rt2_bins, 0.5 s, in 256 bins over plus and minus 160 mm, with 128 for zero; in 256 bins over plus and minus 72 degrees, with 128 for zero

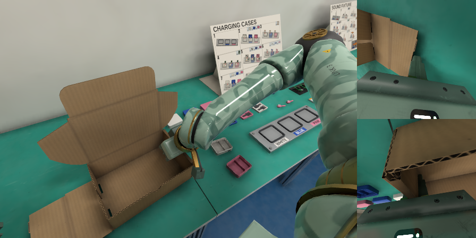R 453 -226 22, 47 3 -88, 3 100 6, 9. L 439 167 20, -1 -45 -89, 2 89 -45, 0. Base. Camera 190 -50 467, 57 -44 -69, -61 -79 0

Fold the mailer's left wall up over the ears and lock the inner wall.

0 128 129 128 119 128 127 243 127 81 171 107 128 127 227 128 128 128
